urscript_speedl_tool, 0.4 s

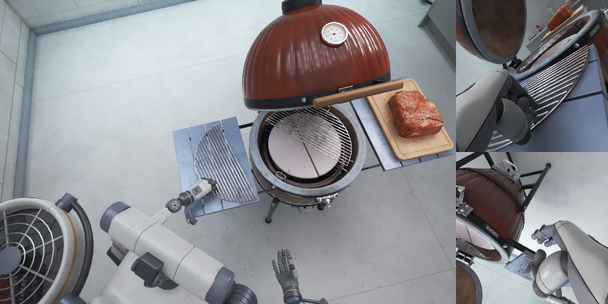R 153 1171 73, -7 -9 99, -2 100 9, 41, tips 21 44 80, 21 100 125, 4 99 125, -13 101 122, -38 122 87. L -152 1255 363, 42 85 32, -68 53 -51, 0, tips 21 -44 80, 17 -49 125, 6 -44 74, -10 -40 66, -22 -38 60. Camera 2108, -7 91 40, 100 7 0

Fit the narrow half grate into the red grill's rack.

speedl(in_tool([0.000, 0.000, 0.000, 0.00, 0.00, 0.00]), a=5) # right
rq_move(146) # right
set_thumb([0.000, 0.000, 0.000]) # right
set_index([0.000, 0.000, 0.000]) # right
set_middle([0.000, 0.000, 0.000]) # right
set_ring([0.000, 0.000, 0.000]) # right
set_little([0.000, 0.000, 0.000]) # right
speedl(in_tool([0.001, 0.002, 0.000, 0.00, 0.00, 0.00]), a=5) # left
rq_move(255) # left
set_thumb([0.000, 0.000, 0.000]) # left
set_index([0.000, 0.003, -0.001]) # left
set_middle([0.000, 0.000, 0.000]) # left
set_ring([0.000, 0.000, 0.000]) # left
set_little([0.000, 0.000, 0.000]) # left
